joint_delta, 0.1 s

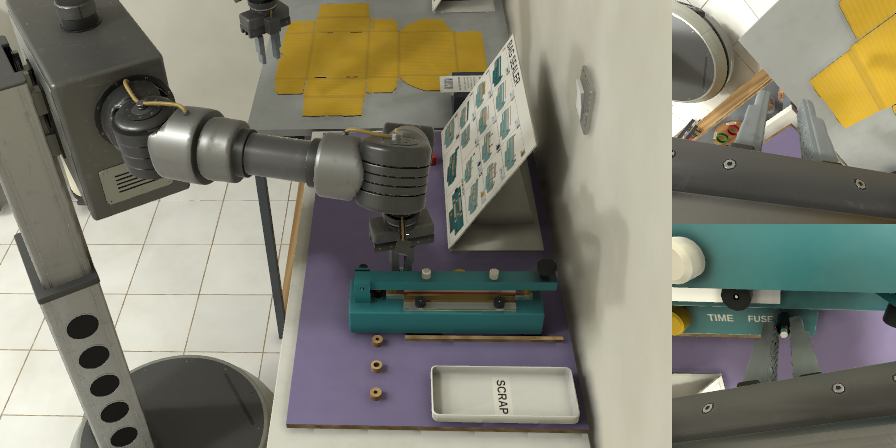R joints 94 51 -119 111 -64 -7 -105, 452 -359 878, 0 2 -100, -96 29 0, 13. L joints -61 143 40 107 -54 13 70, 510 340 985, 0 0 -100, 99 11 0, 28. Torso joints 778. Base. Camera -142 -1332 1973, 33 69 -65, 88 -47 -6

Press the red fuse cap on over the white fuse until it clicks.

R505501502504495503503507 B500500500
